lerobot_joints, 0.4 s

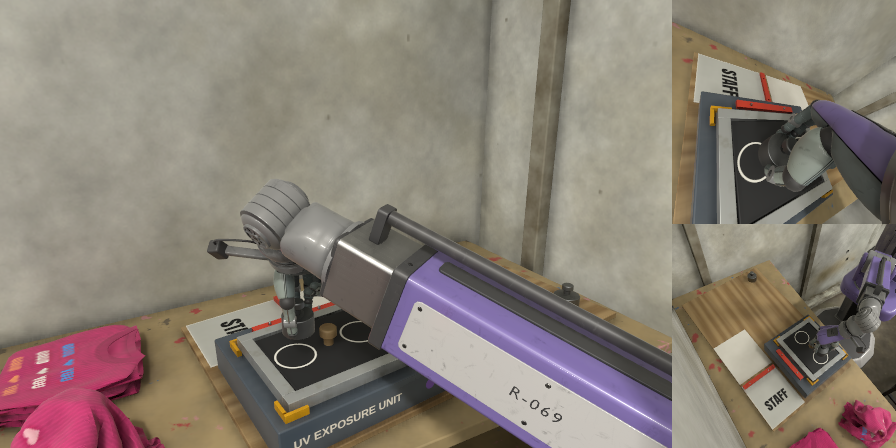R joints -21 109 51 -34 -92 59, 609 113 155, 0 -1 -100, 71 -70 1, 42, tips 17 15 122, 24 72 123, 6 72 123, -8 28 64, -17 31 56. Torso joints 498. Base. Camera 24 438 531, 78 -54 -33, -58 -81 -4
{"j1.pos": -21.1, "j2.pos": 109.5, "j3.pos": 51.4, "j4.pos": -33.7, "j5.pos": -91.8, "j6.pos": 59.4, "grip.pos": 45, "thumb_x.pos": 16.6, "thumb_y.pos": 14.7, "thumb_z.pos": 122.3, "index_x.pos": 24.2, "index_y.pos": 71.6, "index_z.pos": 123.3, "middle_x.pos": 6.1, "middle_y.pos": 71.8, "middle_z.pos": 122.8, "ring_x.pos": -7.9, "ring_y.pos": 28.4, "ring_z.pos": 64.1, "little_x.pos": -16.8, "little_y.pos": 31.2, "little_z.pos": 56.3, "t1.pos": 498.3, "forward.pos": 0.0, "left.pos": 0.0, "turn_left.pos": 0.0}

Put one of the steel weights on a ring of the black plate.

{"j1.pos": -22.2, "j2.pos": 107.2, "j3.pos": 50.3, "j4.pos": -33.8, "j5.pos": -90.5, "j6.pos": 61.5, "grip.pos": 29, "thumb_x.pos": 17.6, "thumb_y.pos": 41.7, "thumb_z.pos": 115.3, "index_x.pos": 22.1, "index_y.pos": 56.2, "index_z.pos": 120.4, "middle_x.pos": 5.4, "middle_y.pos": 58.9, "middle_z.pos": 118.7, "ring_x.pos": -8.1, "ring_y.pos": 28.5, "ring_z.pos": 62.2, "little_x.pos": -16.2, "little_y.pos": 31.3, "little_z.pos": 57.3, "t1.pos": 498.5, "forward.pos": 0.0, "left.pos": 0.0, "turn_left.pos": 0.0}
